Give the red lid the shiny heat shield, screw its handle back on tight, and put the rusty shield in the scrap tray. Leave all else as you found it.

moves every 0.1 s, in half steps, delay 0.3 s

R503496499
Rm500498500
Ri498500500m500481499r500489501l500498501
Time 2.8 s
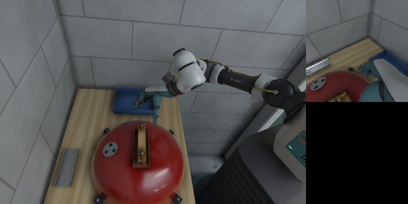C548 R508646365468581450434518573096t515488623i521606624m504606625r487607622l472604602e576641430

R502496496i496500500m500456485r500458494l502476507
Ri495500500m502444462r502436467l506446496
Rm502458456r503448447l507438468
Ri498500500m502481468r502475456l504461454
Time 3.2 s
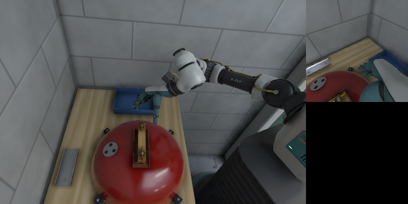C548 R508646366468581450434518573096t515488623i520606624m504595625r487600622l472603603e576641430

Rl502488462
Rm500499494l500500484
Rm500500495r500501495l501500495
R503492499
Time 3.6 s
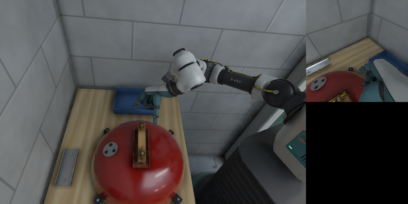C548 R508646365468581450434518573071t515488623i516604624m506544580r490539572l478538570e576641430

R503482499e506484505
R503468499l500501499e507472504
R504452497499500502500e507462499
R505446498e504460495
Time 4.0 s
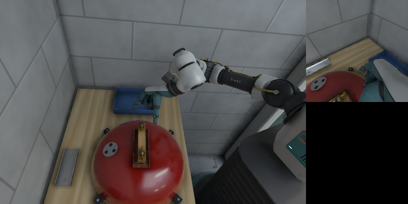C548 R508646365468581450434519573072t515488623i516605624m506544574r490540567l479538560e576641430

R504440497e501460494
R501446498e503460495
R501450498e504460495
R503454499e505462498
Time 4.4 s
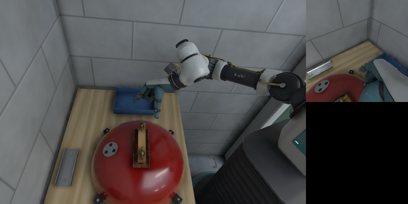C548 R508637366467580450434518573072t515488623i516605624m506543574r490540566l479539560e576635429

R504458497e505464498
R502460496e507464499
R501458498e507460499
R501454498e504458500
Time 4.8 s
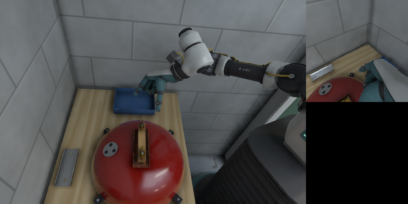C548 R508627366468580450434518573072t515488623i516605624m506543574r490540566l479539560e576628427

R504458497e506460501
R502462496e506462501
R502460496e506460501
R501456498e506456501
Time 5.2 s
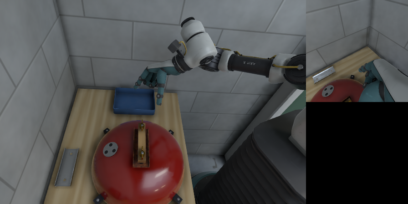C548 R508619366467580450434518573072t515488623i516605624m506543574r490540566l479539560e576621426

R503456499e505456503
R502460496e505460503
R502462496e505460503
R502466496e509460504
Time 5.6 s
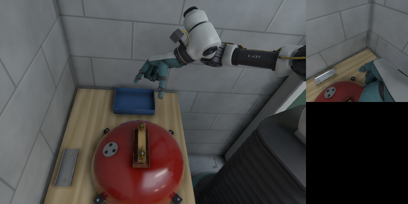C548 R508611366467580450434518573072t515488623i516605624m506543574r490540566l479539560e577614425

R501478498e510468507
Re510480507
hold
hold
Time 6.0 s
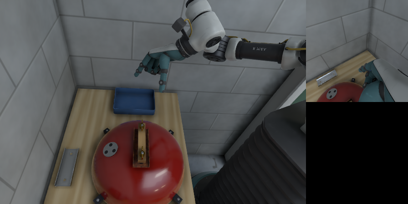C548 R508605365468580450434518573072t515488623i516605624m506543574r490540566l479539560e577607425

hold
hold
hold
R503494495
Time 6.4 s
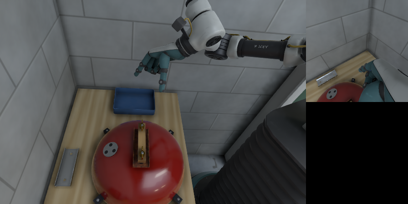C548 R508605365468580450434518573072t515488623i516605624m506543574r490540566l479539560e578605425

R503496490496500498500
R503498481489498499500
R502500470482498500500
R504502460474496498500
R506502447466496497500
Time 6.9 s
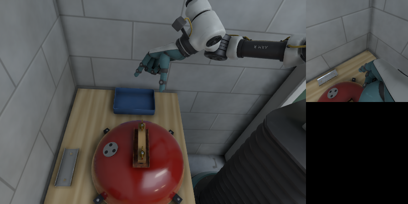C548 R508605364468580449434520572072t515488623i516605624m506543574r490540566l479539560e578605424

R508500439459498493500
R509496431451498491500
R512492426444500488500
R515486425435502483500
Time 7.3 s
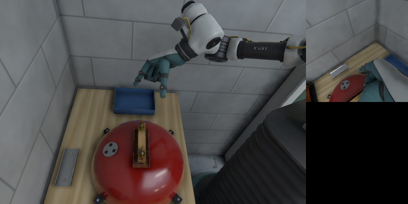C548 R508605356470569434433534566072t515488623i516605624m506543574r490540566l479539560e579607424

R517478424428504478500
R517470430422506473500
R514462436414508467500
R509456446410510460500
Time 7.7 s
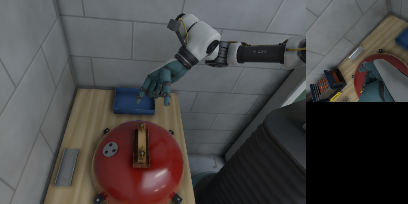C548 R510603340474539412437563546072t515488623i516605624m506543574r490540566l479539560e580612421

R502450459406514451500
R494448477404516446500
R483450494403518439500
R470458512399520433500
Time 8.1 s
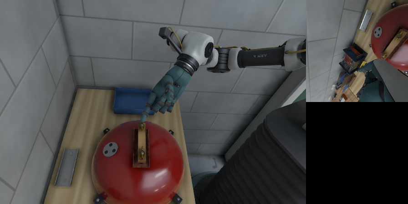C548 R512594328471489405458591503072t515488623i516605624m506543574r490540566l479539560e583618419

R458468531398522427500
R448484548397524425500
R440502562397524425500
R437524574398524423500
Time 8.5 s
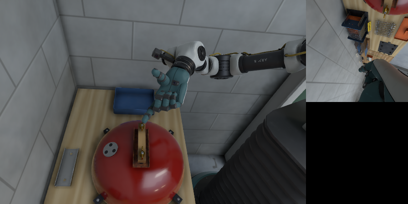C548 R506584329446449433493582444072t515488623i516605624m506543574r490540566l479539560e587624416

R436546585398526423500
R439566588401528425500
R445586589406530427500
R455602587410532429500
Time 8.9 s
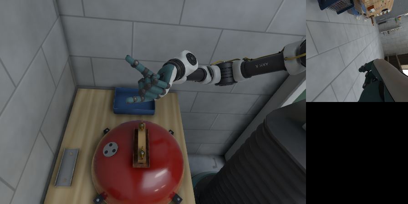C548 R493586345412456481509523403072t515488623i516605624m506543574r490540566l479539560e593631414

R466616583415534433500
R478620576421534439500
R491624569425534443500
R501622561432534449500
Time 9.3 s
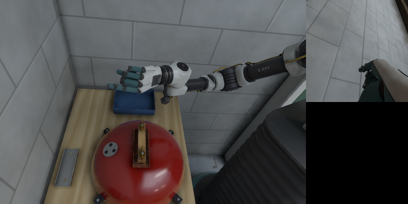C548 R482606364401503515485460410072t515488623i516605624m506543574r490540566l479539560e599636412

R509616554441534453500
R516606544451532460500
R520594537458530464500
R521582530464526469500
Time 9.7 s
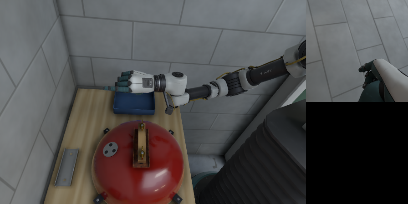C548 R481633379416549523448434446072t515488623i516605624m506543574r490540566l479539560e605640409

R520568523472522475500
R517550515479516483500
R513532509486512488500
R507516504
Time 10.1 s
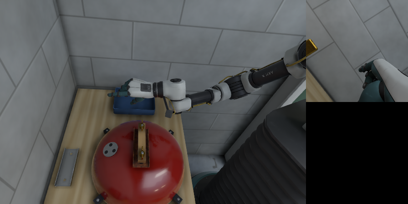C548 R485653386434573519425438477072t515488623i516605624m506543574r490540566l479539560e609643407

R504504500497502496500
hold
hold
hold
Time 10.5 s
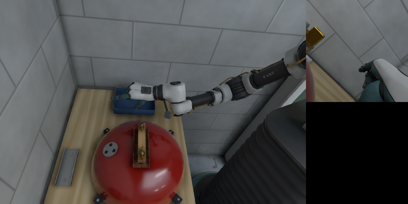C548 R487660388441579517420442488072t515488623i516605624m506543574r490540566l479539560e611644407

hold
hold
R502492496
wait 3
B500501498
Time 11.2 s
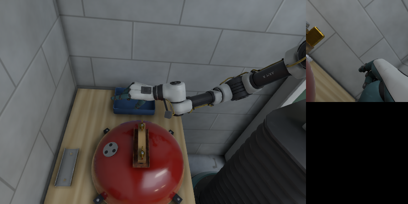C548 R487660388441579516419442488072t515488623i516605624m506543574r490540566l479539560e611644407

B499510490
B498524475
B498537461
B498544455
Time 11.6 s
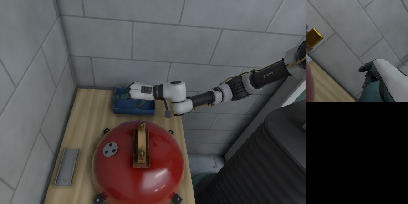C548 R488659388441579517419442488072t515488623i516605624m506543574r490540566l479539560e611643407

B498543457
B499534465
B500517481
hold
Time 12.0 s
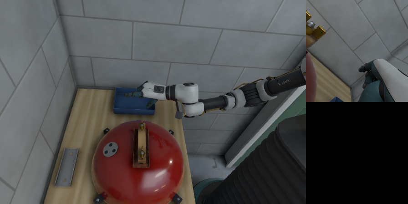C548 R503659392443579523418442497072t515488623i516605624m506543574r490540566l479539560e625644398

hold
hold
hold
hold
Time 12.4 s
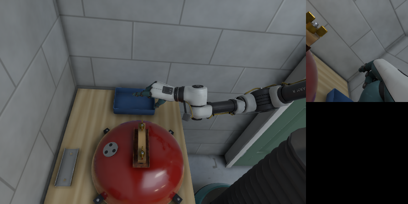C548 R508659393445579526418442502072t515488623i516605624m506543574r490540566l479539560e633643392

hold
hold
hold
hold
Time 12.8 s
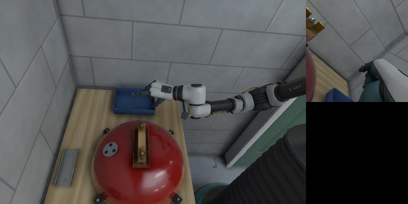C548 R508659394445579526418442501072t515488623i516605624m506543574r490540566l479539560e633644392

hold
R503494495t500501500i500499500
R506484478497496496500t500512501i500489501
R511472459492492489500
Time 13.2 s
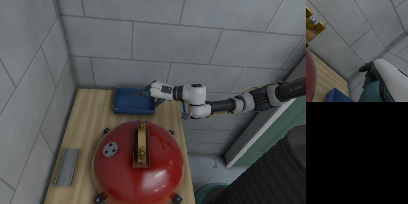C548 R508659394445579526418442502072t515488623i516605624m506543574r490540566l479539560e633643392

R515458438488486483500t500515501i500485501
R519452425486480478500t500513500i500486500
R523444413486474478500t500513500i500486500
R526440406489472481500t500513500i500488500
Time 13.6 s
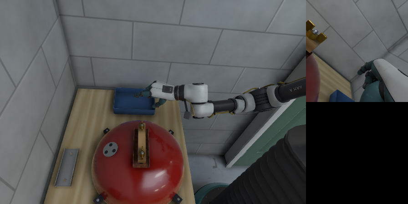C548 R509656389447582521416446501056t515499624i516595625m506543574r490540566l479539560e633644391

R527440404491470487500t500506500i500495500r500500499
R527444409492472489500t501515498i501486498m500500498r500500497l500500498
R523450422489476490500t500502500i499498500m501500500r501500500l501500500
R519458434488482492500i500499500m500500501r500500501
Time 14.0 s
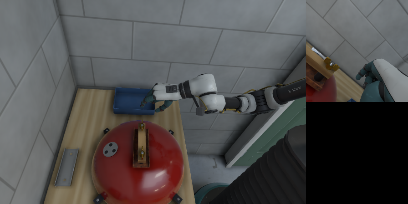C548 R514646371457590506410457490032t515514624i516578625m506543574r490540566l479539560e629644388

R513470451491488496500t499496501i499505501l500500501
R510476465495492497500
R507486481
hold
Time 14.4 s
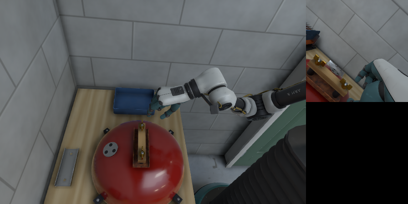C548 R518638356462592494410461479026t515518624i515574625m506543574r490540566l479539559e624645382

hold
hold
R501498498
hold
R502500496
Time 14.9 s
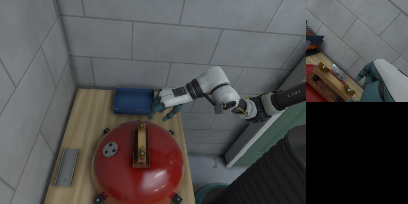C548 R519636353463592491410462477027t515517625i515576625m506543575r490540566l478539560e622646378

hold
hold
hold
R499518502
R498540504498500499500
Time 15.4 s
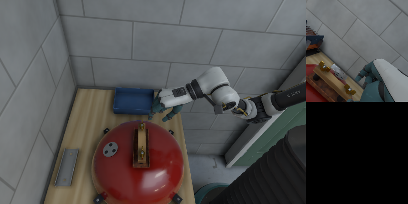C548 R519636353463592491410462478027t515517625i515576625m506543575r490540566l478539560e622646378

R497556505
R496556507
R499548511500502500500
R502538514
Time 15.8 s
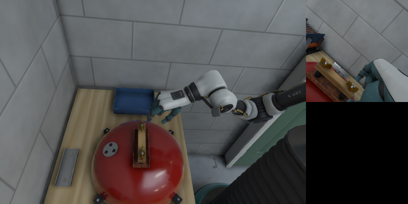C548 R519641354463592491410462478027t515517625i515576625m506543575r490540566l478539560e624646379

R497526521
R490518524
R480508522
R472502515
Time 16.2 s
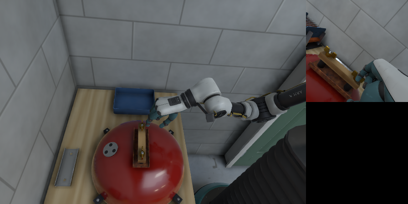C548 R518651356463593491410462479027t515517625i515576625m506543575r490540566l478539560e629647381

R462496501
R457496488
R467496468
R482498455
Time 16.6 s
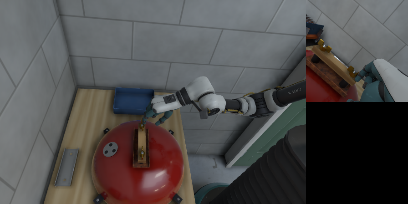C548 R514653361463593491410462479027t515517625i516574625m506543575r490540566l478539560e627645385

R506498452
R528498460i500502501
R544496479i500501500
R548496501
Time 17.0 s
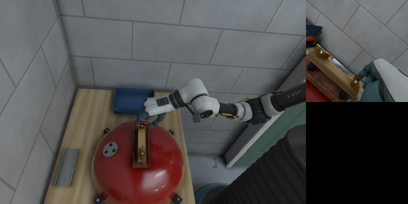C548 R508653355463592491410462479027t515517625i515575625m506543575r490540566l478539560e621646377

R539496526i500497500
R523496540i501495500
R498496546i500494500
R476498544i498494499
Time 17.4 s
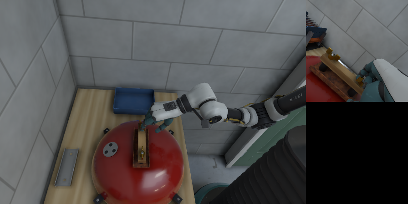C548 R515653352463593491410462479030t515517625i515581626m506543575r490540566l478539560e626649373

R458498522i498498499
R453498497
R461496470i498503500
R478496454
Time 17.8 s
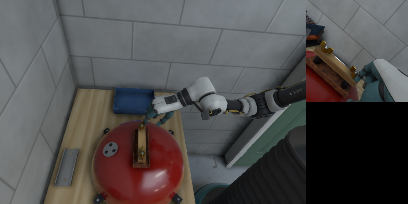C548 R515653360463592490410462478025t515517625i516572625m506543575r490540566l478539560e628645385

R504496451i499505501
R525496459
R542496478i500502500
R549498500i501500500
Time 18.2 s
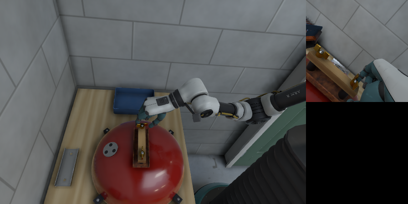C548 R508652356463593491410462479026t515518625i514574625m506543575r490540566l478539560e621646377

R540498522i501498500
R525496539i501496500
R500496545i500494500
R478496545i499493499
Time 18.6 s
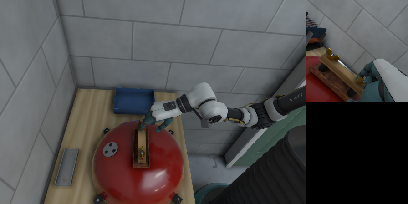C548 R515653352463593491410462479030t515518625i514581626m506543575r490540566l478539560e626648373

R459500529i497497499
R452498503
R460498473i498502500
R476496455i498504500
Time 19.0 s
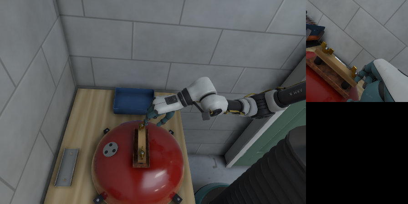C548 R515652360463592490410462478026t515517625i516572625m506543575r490540566l478539560e628646384

R501496449i499505501
R524494456i499505501
R541494476i500503501
R548496497i501500500
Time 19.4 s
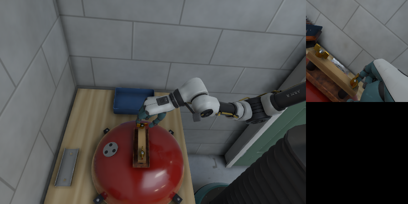C548 R508652356463593491410462479026t515518625i514573625m506543575r490540566l478539560e621646377

R540498522
R526498537i501496499
R503496544i501494499
R482496547i499493499
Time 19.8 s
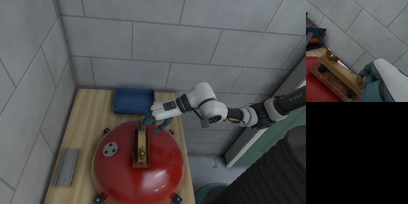C548 R515652352463593491410462479030t515518625i514581626m506543575r490540566l478539560e626648373

R462500532
R453498506i498500500
R457498474i497502500
R473496455
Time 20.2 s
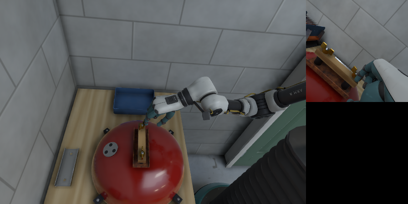C548 R515652360463592490410462478026t515517625i517573625m506543575r490540566l478539560e628646384

R498496450i498504501
R521496457i499504501
R540496473i500503501
R548498493
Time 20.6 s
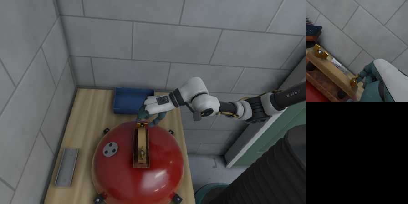C548 R508652356463593491410462479026t515518625i514573625m506543575r490540566l478539560e621646378

R542498518i501498500
R529496536i501496499
R505496545i501494499
R482496547i499493499
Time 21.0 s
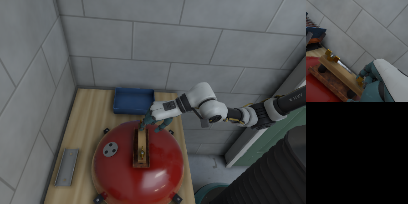C548 R515652352463592491410462479030t515518625i514581626m506543575r490540566l478539560e625648373

R462500532
R454498508i498500500
R460498478i498501500
R472496457i499502500
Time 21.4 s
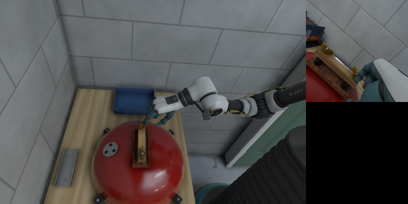C548 R515651360463592490410462478026t515517625i516573625m506543575r490540566l478539560e628646384

R493496454i500502500
R510494462
R520494477
R522496486
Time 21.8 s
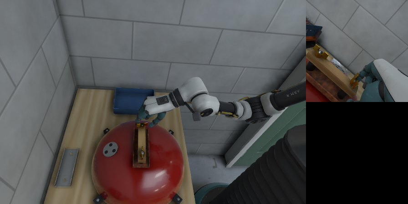C548 R508652356464593491410462479026t515518625i515574625m506543575r490540566l478539560e621646378

R517498493
R512498495
hold
hold
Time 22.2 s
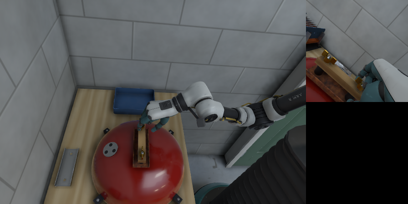C548 R511652352463593491410462479027t515518625i515575625m506543575r490540566l478539560e622647372

hold
R496494498503500495500t500506500i500496500
R490490497503500488500
R485484495504502482500i500496500
R482484496506502478500t500505500i500496500
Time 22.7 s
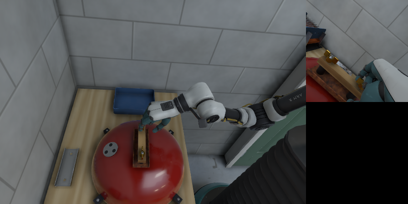C548 R512652351463593491410462479027t515518625i515575625m506543575r490540566l478539560e623648371

R482482496507502477500t500504500i500496500
R482484496506502478500t500505500i500496500
R485484495505502480500t500505500i500496500
R488486497503502484500t500505500i500496500
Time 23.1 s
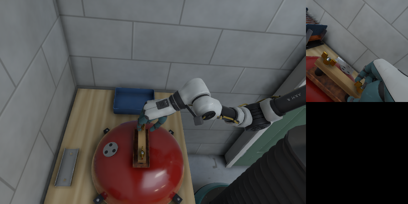C548 R510650351473596494406473479019t515524625i515571625m506543575r490540566l478539560e616645368

R495490497503500490500t500505500i500496500
R499494497t500505500i500496500
Rt500505500i500495500
Rt500505500i500495500
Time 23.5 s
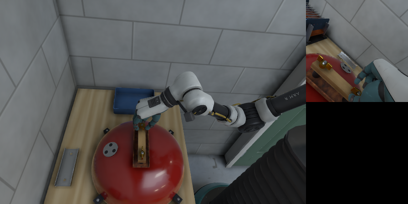C548 R506648351487599497403486479011t515530625i515567625m506543575r490540566l478539560e606641364

Rt500505500i500495500
Rt500505500i500495500
Rt500505500i501495500
Rt500505500i501495500
